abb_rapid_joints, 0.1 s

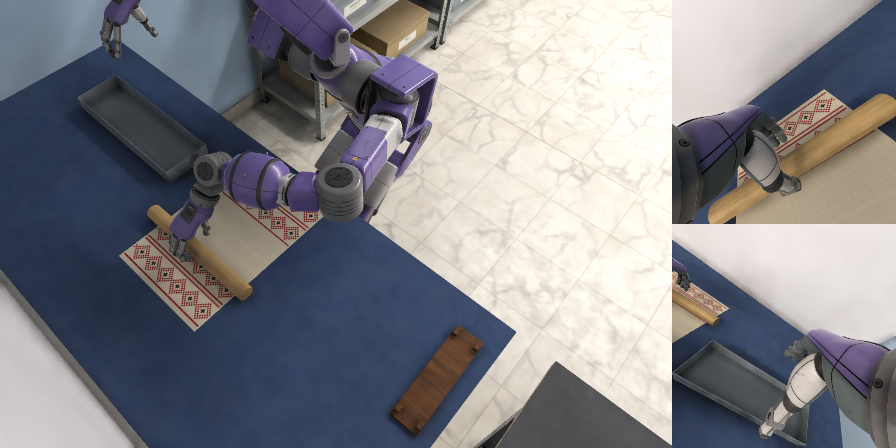R joints 75 122 -18 110 117 -67 9, 392 -430 282, 0 0 -100, 100 0 0, 96, tips 15 -12 123, 21 106 124, 4 106 125, -13 107 122. L joints 131 22 -98 94 59 -73 78, 615 7 58, 0 0 -100, -100 0 0, 59, tips 15 -10 124, 21 -83 126, 4 -83 125, -13 -84 122. Torso joints 286. Base. Camera 852 701 1107, -41 -38 -83, -68 73 0
T_ROB_R: MoveAbsJ [74.9,121.8,-17.6,110.5,117.0,-67.4,9.3], vmax, fine, tool0;
T_ROB_R: g_MoveTo 96.0;
T_ROB_R: Set_thumb [14.9,-12.0,123.1];
T_ROB_R: Set_index [21.1,105.6,124.2];
T_ROB_R: Set_middle [3.9,106.3,125.3];
T_ROB_R: Set_ring [-12.6,106.7,121.6];
T_ROB_L: MoveAbsJ [131.3,22.1,-98.1,93.6,58.9,-73.5,78.0], vmax, fine, tool0;
T_ROB_L: g_MoveTo 58.8;
T_ROB_L: Set_thumb [14.8,-9.5,124.5];
T_ROB_L: Set_index [20.5,-83.2,125.7];
T_ROB_L: Set_middle [3.8,-83.4,125.4];
T_ROB_L: Set_ring [-12.5,-83.7,121.7];
Set_torso [285.7];
Set_base [0.0,0.0,0.0];

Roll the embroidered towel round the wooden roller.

T_ROB_L: MoveAbsJ [132.2,22.2,-97.1,93.6,60.0,-74.5,77.1], vmax, fine, tool0;
T_ROB_L: g_MoveTo 58.2;
T_ROB_L: Set_thumb [14.9,-10.7,124.5];
T_ROB_L: Set_index [20.5,-83.4,125.7];
T_ROB_L: Set_middle [3.8,-82.8,125.4];
T_ROB_L: Set_ring [-12.5,-83.5,121.7];
